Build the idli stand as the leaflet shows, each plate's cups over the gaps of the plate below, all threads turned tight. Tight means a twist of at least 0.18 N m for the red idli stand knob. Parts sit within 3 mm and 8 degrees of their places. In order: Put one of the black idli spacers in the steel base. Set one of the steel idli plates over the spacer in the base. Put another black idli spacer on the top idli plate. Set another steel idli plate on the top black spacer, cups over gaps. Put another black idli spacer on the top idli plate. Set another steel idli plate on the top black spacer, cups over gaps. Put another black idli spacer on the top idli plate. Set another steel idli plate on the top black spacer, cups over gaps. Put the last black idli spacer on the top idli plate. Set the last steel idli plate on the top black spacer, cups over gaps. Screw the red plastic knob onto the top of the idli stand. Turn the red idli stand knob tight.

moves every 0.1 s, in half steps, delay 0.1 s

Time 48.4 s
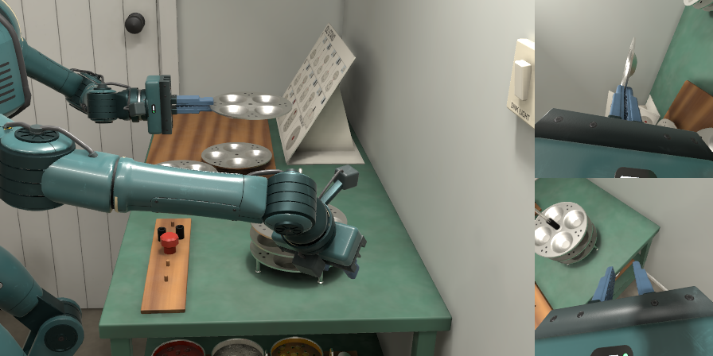C524 R522634466537574556584499446032e427584438 L472608577600500502500600500003e394624646

L550488377499522498500e562494422
L549492375500522500500e555490421
L546496374500524500500e551486421
L545500375500524500500
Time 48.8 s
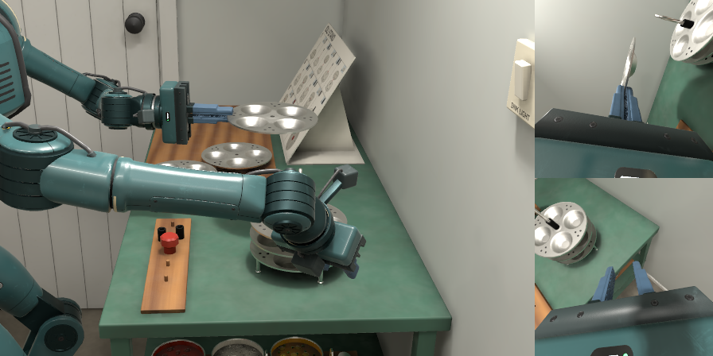C524 R522634466537574556584499446032e427584438 L484605548599500483500600500003e406622629

L543502380500524500500
L538504389500522500500
L530506415500516500500
L520508444500510500500
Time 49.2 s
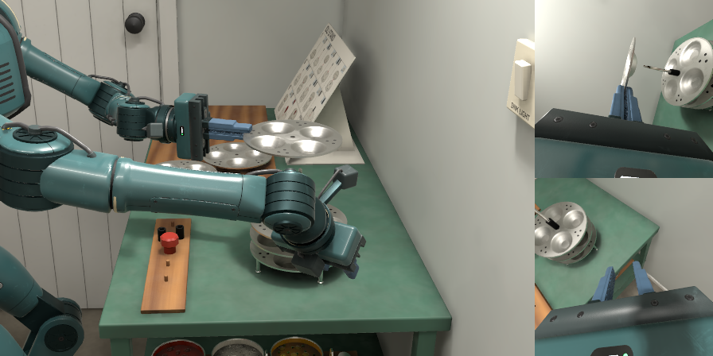C524 R522634466537574556584499446032e427584438 L490606528596500471500600500003e412619614

L509506473500506500500
hold
hold
hold
hold
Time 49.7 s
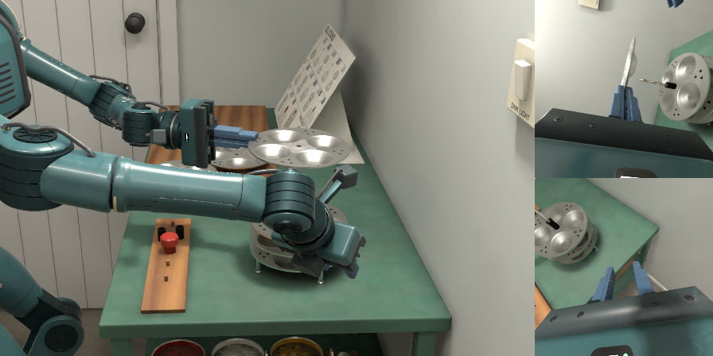C524 R522634466537574556584499446032e427584438 L491606525595500468500600500003e413618612

hold
L504524500499496498500e496508495
L506548499499494498500e490518489
L504548498
L500530500
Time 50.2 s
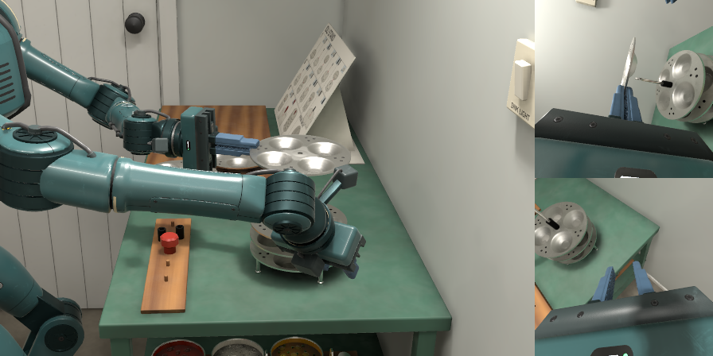C524 R522634466537574556584499446032e427584438 L492613524596500471500600500003e412621610

L500514500
L501508502
L500510500
L500516500
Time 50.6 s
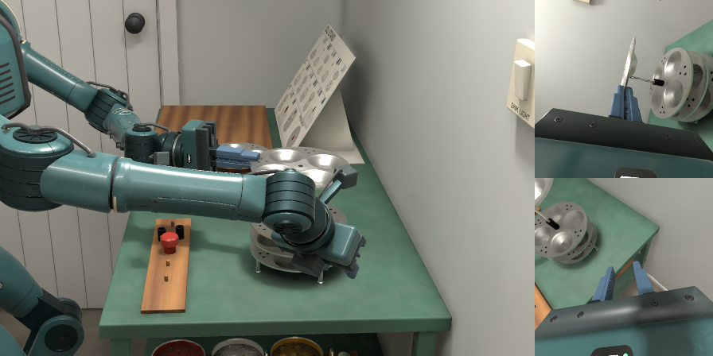C524 R522634466537574556584499446032e427584438 L492616524596500471500600500003e411622610

L500518500
L500516500
L500514500
L500510500
